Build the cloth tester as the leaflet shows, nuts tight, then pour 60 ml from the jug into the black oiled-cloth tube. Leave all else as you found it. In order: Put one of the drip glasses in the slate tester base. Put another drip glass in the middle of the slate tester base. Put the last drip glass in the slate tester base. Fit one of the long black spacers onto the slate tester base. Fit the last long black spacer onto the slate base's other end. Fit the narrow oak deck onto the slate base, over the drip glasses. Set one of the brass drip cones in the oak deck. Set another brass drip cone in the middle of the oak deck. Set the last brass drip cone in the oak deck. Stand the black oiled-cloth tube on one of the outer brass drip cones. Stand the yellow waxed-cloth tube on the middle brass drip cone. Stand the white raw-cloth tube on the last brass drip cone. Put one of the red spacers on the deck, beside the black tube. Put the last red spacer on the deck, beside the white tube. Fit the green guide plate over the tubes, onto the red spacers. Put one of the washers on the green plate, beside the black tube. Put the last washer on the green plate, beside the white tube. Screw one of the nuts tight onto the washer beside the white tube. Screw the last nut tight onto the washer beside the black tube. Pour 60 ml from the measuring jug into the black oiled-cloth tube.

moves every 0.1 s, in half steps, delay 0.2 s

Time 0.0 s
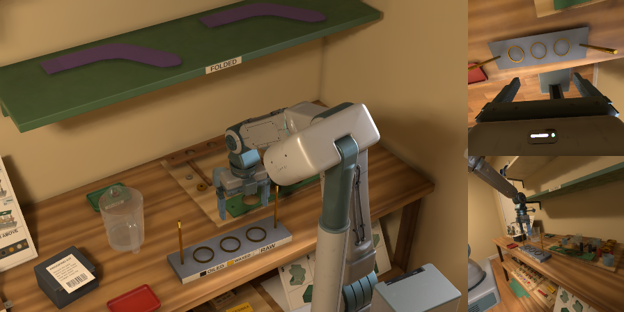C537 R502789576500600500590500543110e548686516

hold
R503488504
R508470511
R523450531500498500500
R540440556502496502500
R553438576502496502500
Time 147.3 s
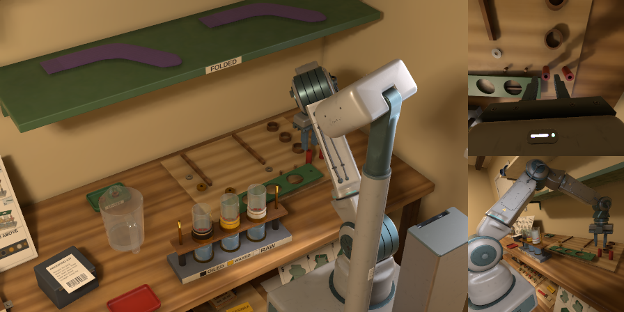C537 R555813680500600500578500563032e546715602

R502512498
R501526496
R502540498
R502542498e488518514
R502536498e490516512
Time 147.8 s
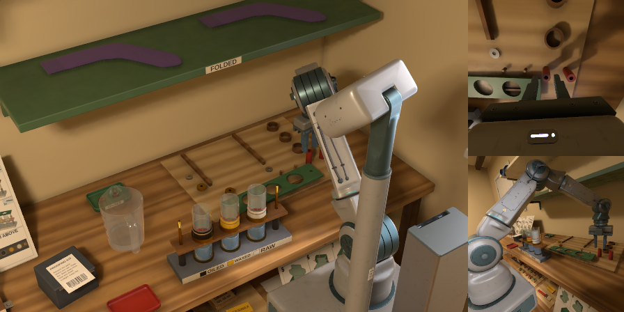C537 R555817679500600500578500563032e545716604

R498524500
R500512500
hold
hold
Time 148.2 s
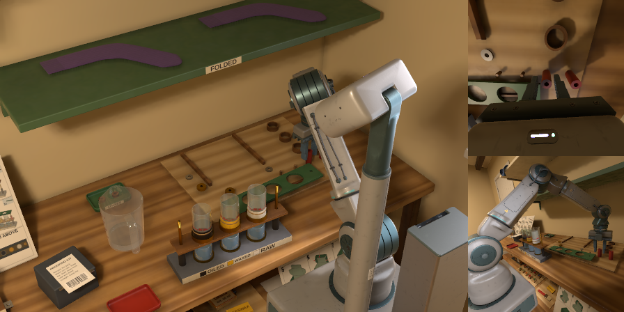C537 R555823679500600500578500563032e544718605

R500498500500500500482
hold
hold
hold
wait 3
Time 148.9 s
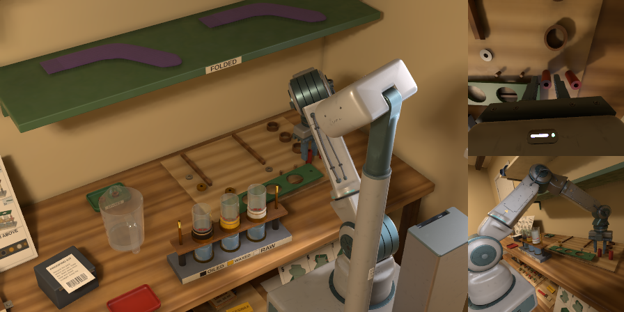C537 R555823679500600500578500563032e544718605

hold
hold
R500500500500500500493
hold
R500500500500500500504
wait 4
R500480500
R498460498
R487440484500498500500
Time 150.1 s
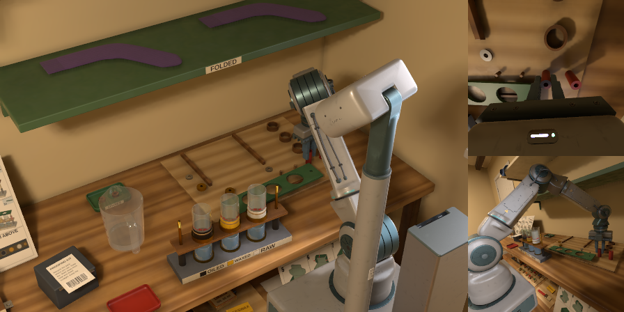C537 R555823679500600500578500563019e544718605

R470436466500496500500
R450438443500492500500
R437448427500490500500
R430458418500488500500
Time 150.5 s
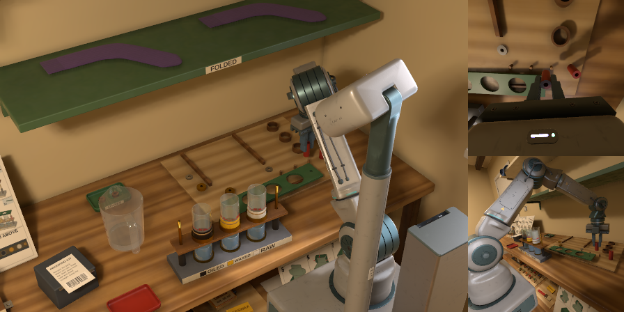C537 R551811675500600500577500564019e544712599

R427462417500488500500
R427462417498488500500e493462424
R429462417498488500500
R427462417498488500500
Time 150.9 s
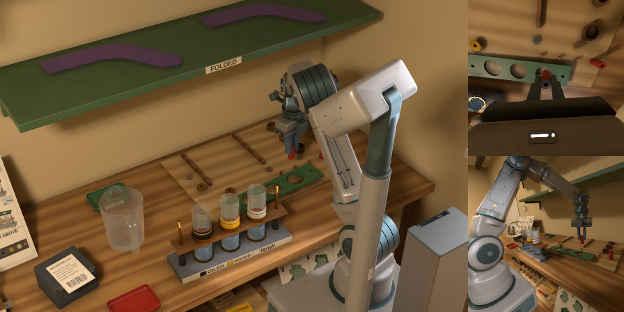C537 R535802657500600501571500571019e542700580

R427464417500486500500
R427464417500486500500
R427464417500488500500
R427464417498488500500
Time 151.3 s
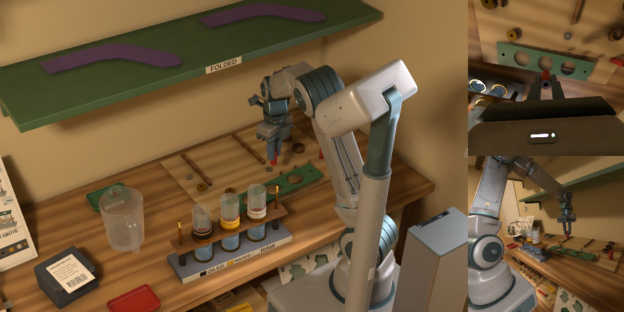C537 R521794640500600501564500577019e545694566

R427464417498488500500
R427464417498488500500
R427462417500488500500
R427464417500488500500
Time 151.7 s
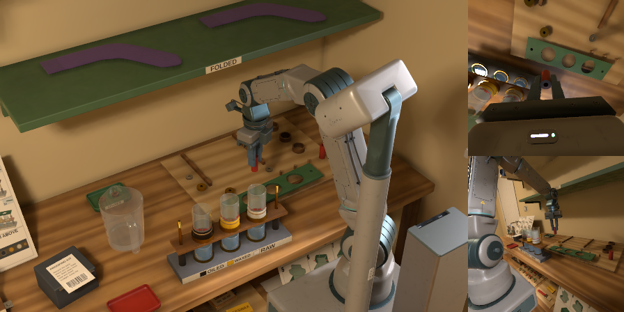C537 R507787623500600500557500582019e549690557

R427464417500488500500
R427466417498488500500
R427464417498488500500
R427466415500486500500
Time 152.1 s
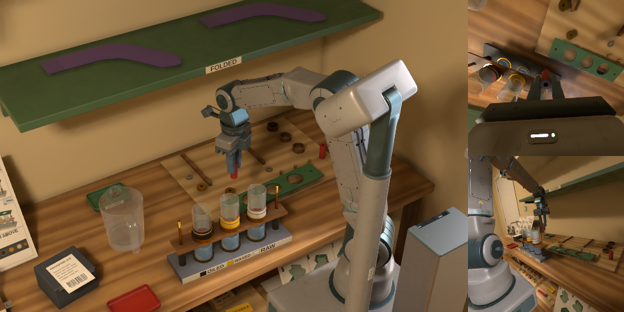C537 R494781608500600501551499586019e552689552

R427468415500486500500
R427472415500488500500e478504477
R425478415498488500500
R425490413500488500500
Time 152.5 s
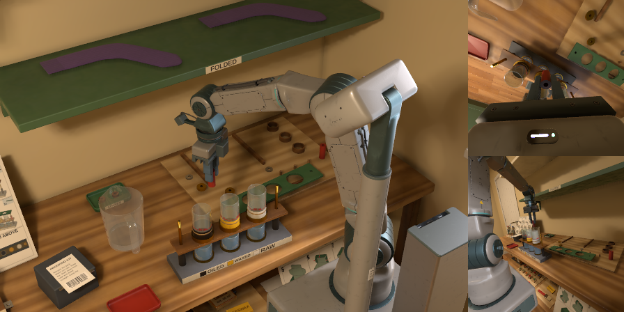C537 R478773589500600501542499591019e550689547

R427502415500488500500
R435514424500488500500
R444522434498490502500
R462524456498494502500
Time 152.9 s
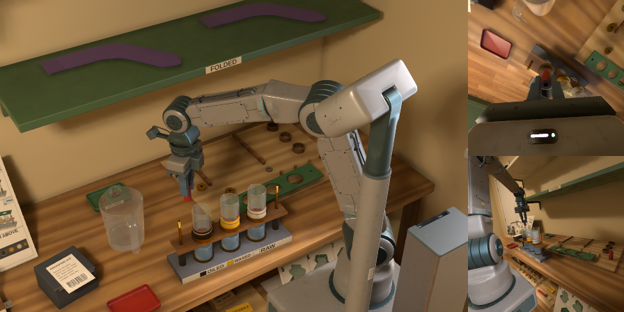C537 R463773572501600501534499594019e542691543

R478522477
R490514491500498500500
hold
hold
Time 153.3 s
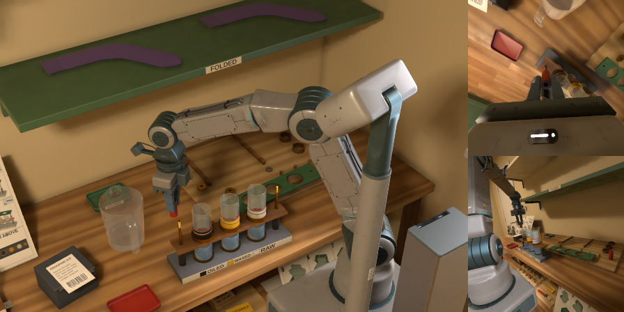C537 R457777566500600500532500595019e538693542

hold
hold
hold
hold
R504500499
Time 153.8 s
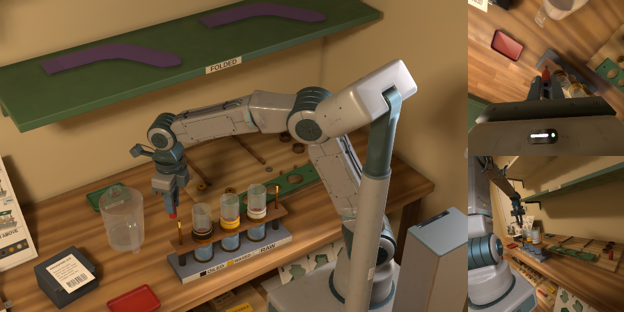C537 R457777566500600500531500595019e538693542

R508502499
R510502496
R512502496
R512502496
R512502498
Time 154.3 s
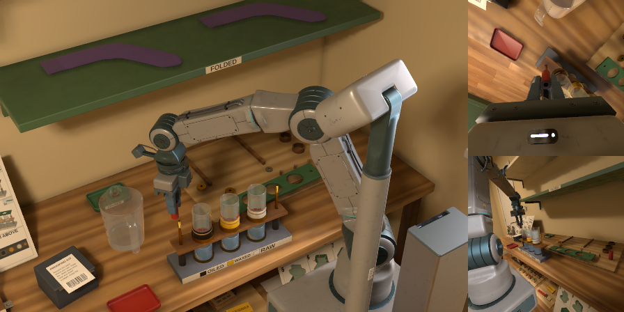C537 R459778565500600500531500595019e539692542

R508504499500500502500
R506508499
R504510499
R502510500
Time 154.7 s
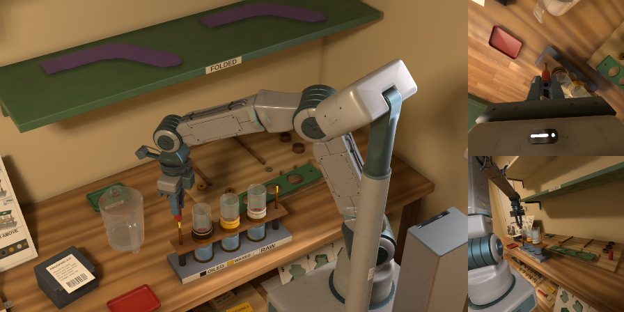C537 R461778565499600500531500595019e540692541

R500512500
R500512500
R500512500
R500510500
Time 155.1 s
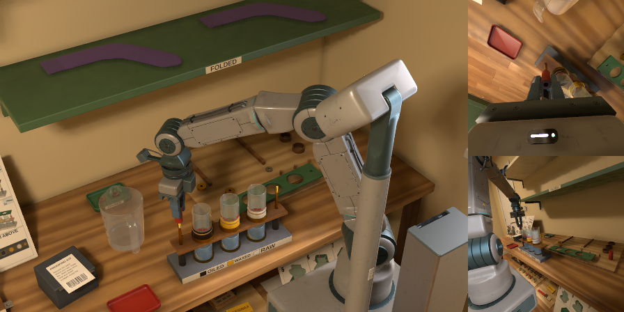C537 R461781565499600500531500595019e540692541

R500510498502500500500
R500512498
R500512498504500499500
R500512500
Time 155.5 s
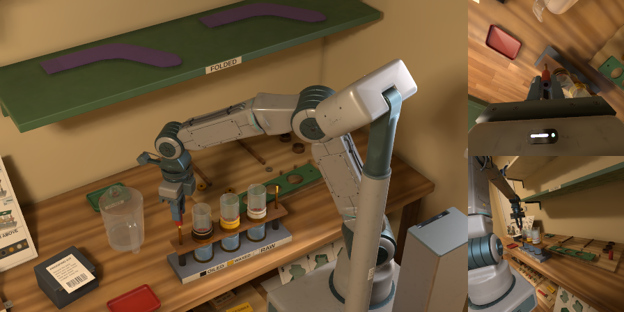C537 R461783565499600501531499595019e540692541

R502510500
R502512500
R500512500
R500512500
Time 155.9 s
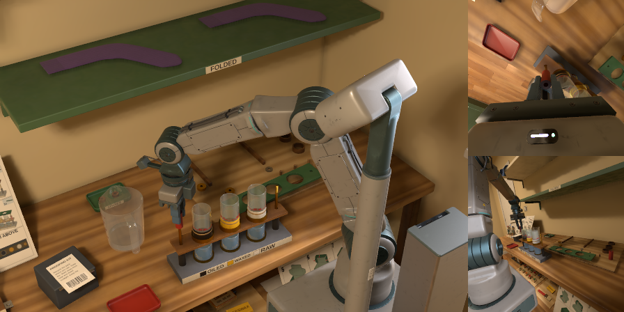C537 R461785565500600503531498595019e539692541

R500508498
hold
hold
R502518500496500501500
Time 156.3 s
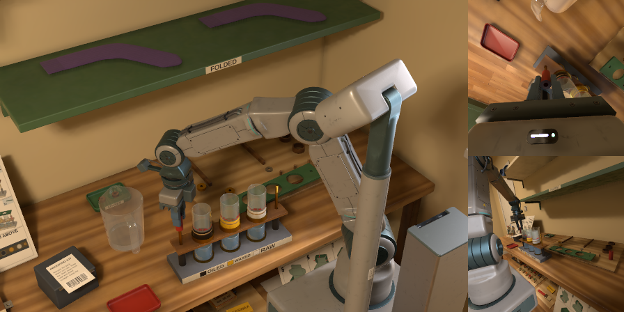C537 R461787565500600503531498595019e538693541

R502536502
R500554502496500501500
R500556502
R500548502e475512496
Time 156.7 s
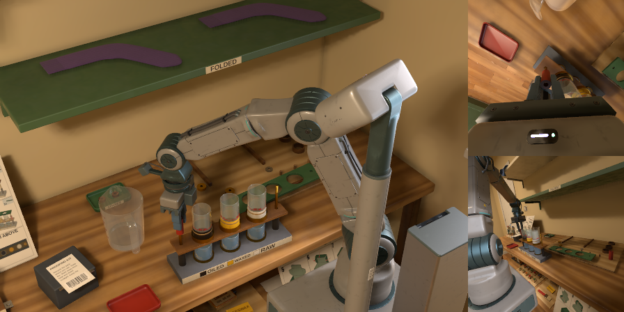C537 R461792565499600501531499595019e537693541

R500532500
R500516500
hold
hold
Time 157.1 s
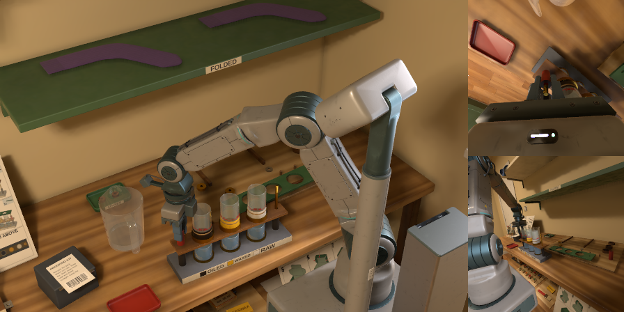C537 R461801565499600500531500595019e532695541

hold
hold
R500500500500500500510
hold
hold
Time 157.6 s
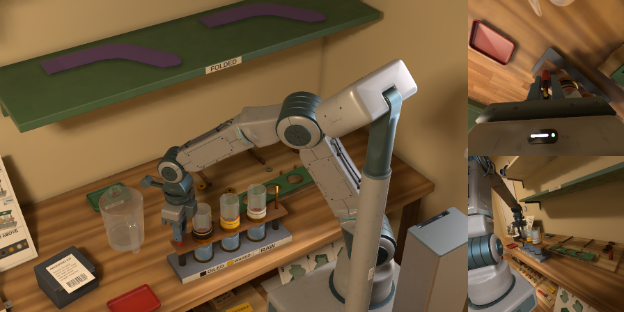C537 R461801565499600500531500595020e532695541

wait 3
R502478500
R502454502
R503420504
R508402509
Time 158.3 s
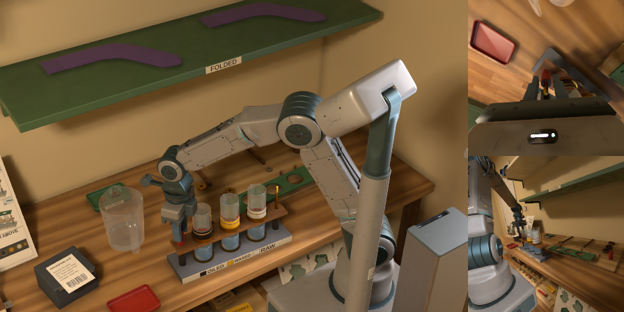C537 R461798565499600500531500595029e532695541

R520402525
R540420544
R558450567500502498500
R572476581500504498500
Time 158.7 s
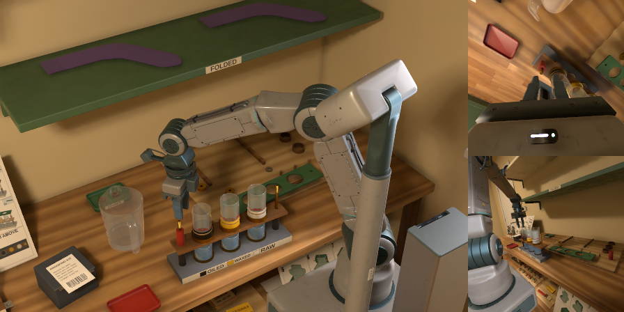C537 R465778570499600500531500595029e544690543

R580498590
R580506592500504500500
R580512592
R580518590500504500503
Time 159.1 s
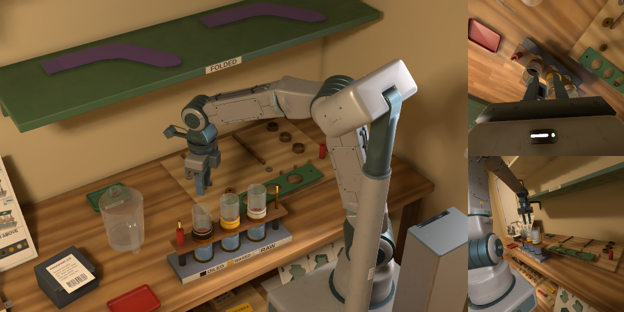C537 R480776587499600500534500594029e552688546

R580522590
R578526590
R578528590502504498500
R578530588e485506521
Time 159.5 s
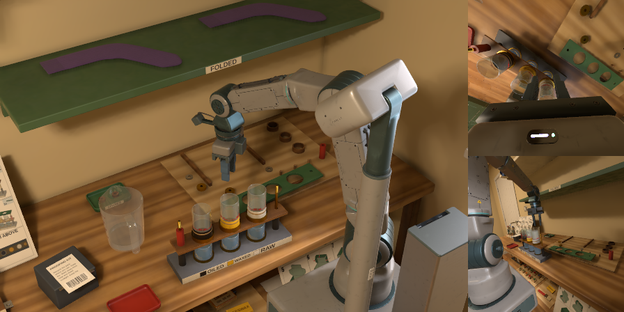C537 R496780605499600500535501594032e556687550

R578530588500504500500
R578532588500502500500
R578532590502504500500
R578532588
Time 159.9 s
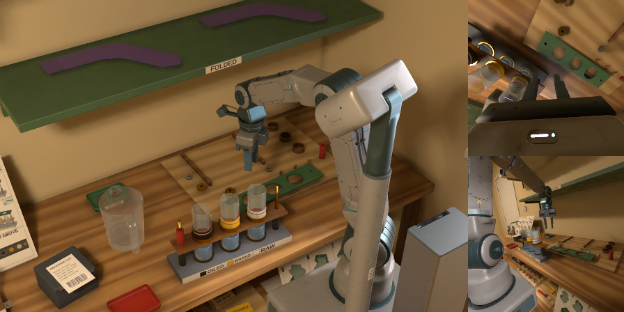C537 R511786623499600500538501593032e552689556

R577532586500504500500
R578532588
R578532588500504500500
R578532588e481530566
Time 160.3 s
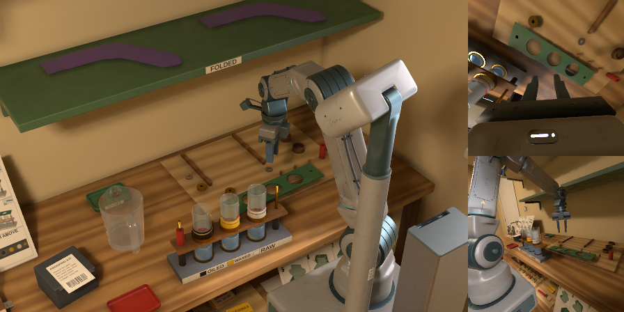C537 R525792638499600500539501592032e549691563

R577532586502504500500
R576532589
R578532588
R578532588500502500500
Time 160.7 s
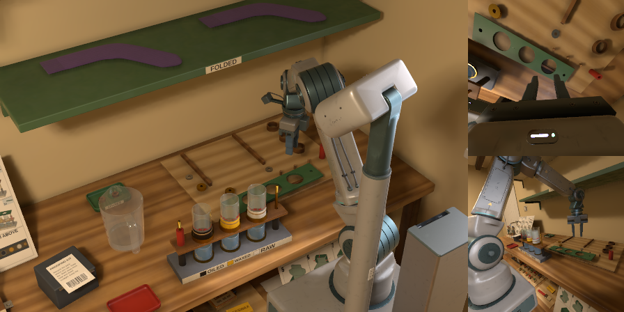C537 R540798656500600500541500591032e545698577

R577532586500504500500
R575532587
R570534578502504500500e516554572
R560534567
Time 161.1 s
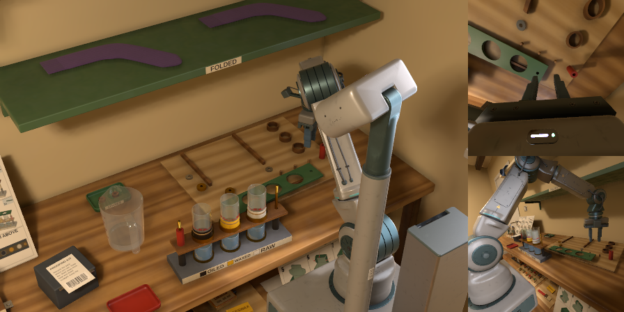C537 R558806676500600499543501590032e549709598

R540532544
R522526525
R508516509
hold
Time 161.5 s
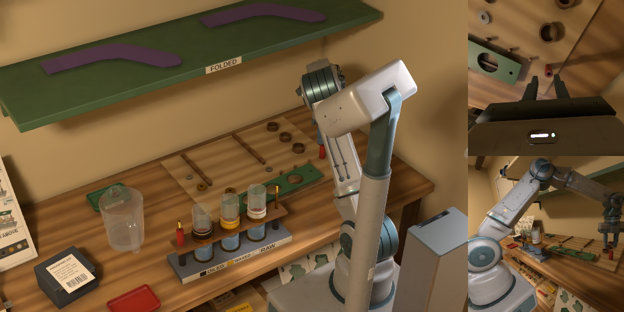C537 R566812686500600500544500590032e551716606

R500500500
hold
hold
R498514502
R496530503
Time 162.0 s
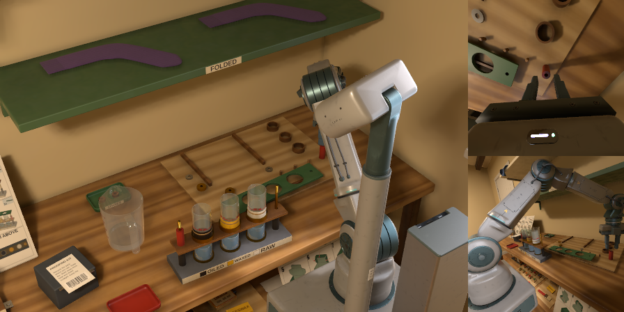C537 R567813686500600500544500590032e552718608

R498544502
R500544502
R500536500
R500526500
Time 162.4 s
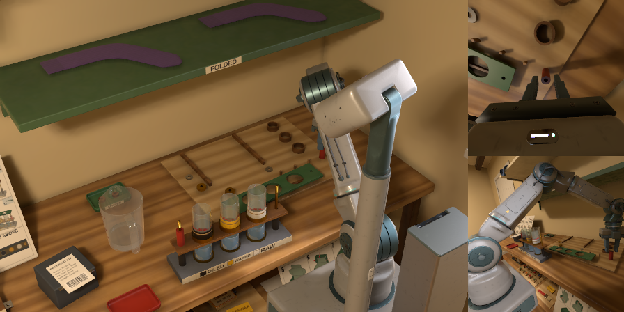C537 R566819687500600500544500590032e551720610

R500512500
hold
hold
R500500500500500500482
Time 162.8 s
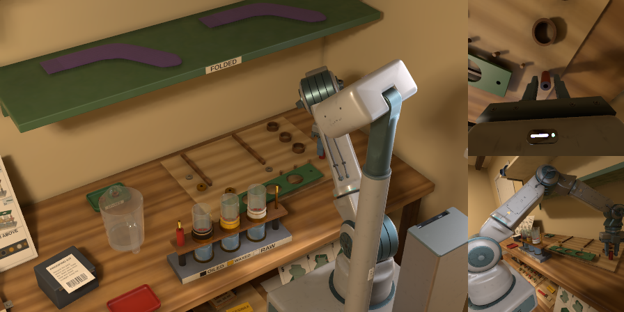C537 R567823687500600500544500590032e551722612

hold
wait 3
R500500500500500500493
R500500500500500500504
hold
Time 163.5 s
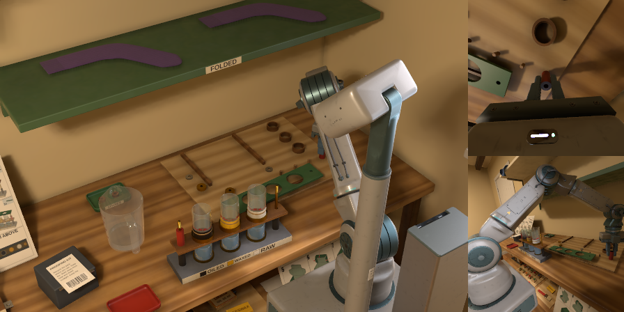C537 R567823687500600500544500590019e551722612

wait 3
R500480500
R497456496
R488434478
R476426455
R464430431498498500500e480436428
R455440412498496498500e480436416
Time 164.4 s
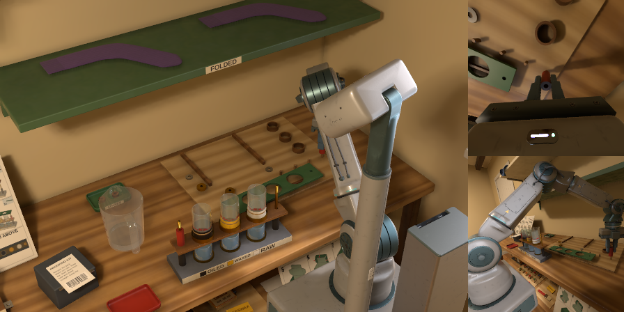C537 R565815684500600501544500590019e551715605

R449450403498496498500e487436409
R447452401500496500500e498438405
R447452403500496500500
R447454401498494500500
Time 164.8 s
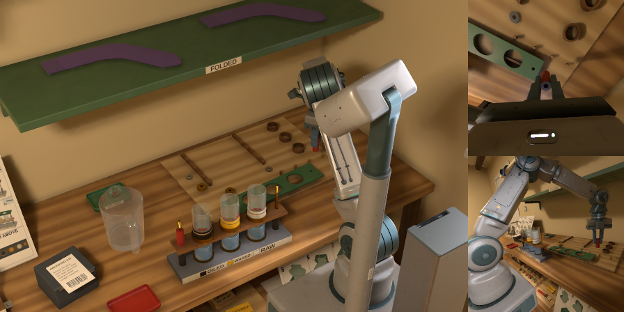C537 R556803667500600500542500591019e548702587

R449454401
R449454401498496500500
R449454401500496500500
R447454399500496500500
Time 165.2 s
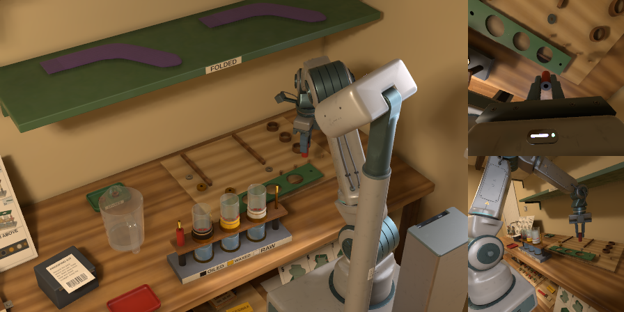C537 R546793647500600500540500592019e553692568

R447456399500496500500
R447458401498496500500
R447460401498496500500
R447462401498496500500
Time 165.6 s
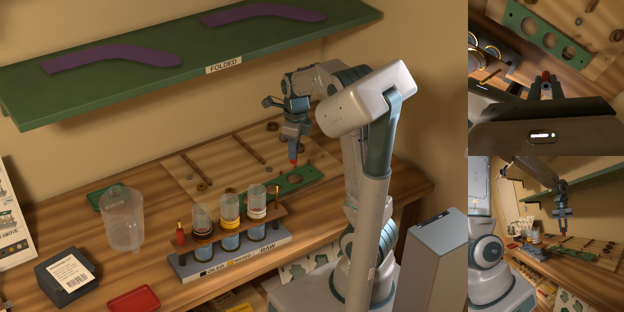C537 R535785627500600501537499593019e566686552

R450468407500496500500
R456478418498496500500
R467492439498496500500
R479502461
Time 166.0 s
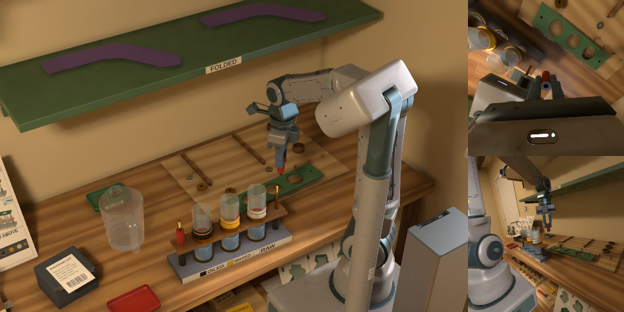C537 R525778608500600501534499594019e577685544

R489504482
hold
R500500500
hold
